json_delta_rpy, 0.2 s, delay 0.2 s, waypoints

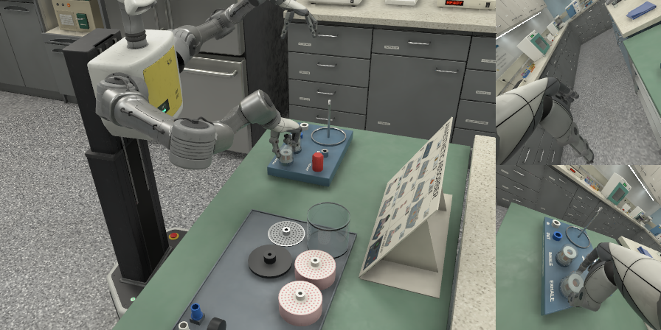R 531 -7 88, -1 0 -100, 65 76 -1, 27, tips 14 22 134, 17 80 135, 7 49 68, -11 47 60. L 444 539 275, -1 -1 -100, -93 -36 1, 104, tips 9 10 133, 25 -112 135, 7 -113 135, -11 -113 131. Base. Camera 888 -1304 954, -29 77 -56, 95 31 -7

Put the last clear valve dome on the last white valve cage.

{"right": {"position": {"x": 0.1, "y": 1.1, "z": -1.7}, "rotation": {"roll": 0.1, "pitch": 0.0, "yaw": -50.5}, "grip": 0.12, "thumb": {"thumb_x": 0.3, "thumb_y": 10.8, "thumb_z": -1.7}, "index": {"index_x": 1.0, "index_y": -12.2, "index_z": -2.0}, "middle": {"middle_x": 0.0, "middle_y": -0.2, "middle_z": 0.7}, "ring": {"ring_x": 0.0, "ring_y": -0.6, "ring_z": -0.1}}, "left": {"position": {"x": -0.1, "y": 0.7, "z": -0.4}}, "base": {"forward": -0.1, "left": -0.1, "turn_left": 0.0}}
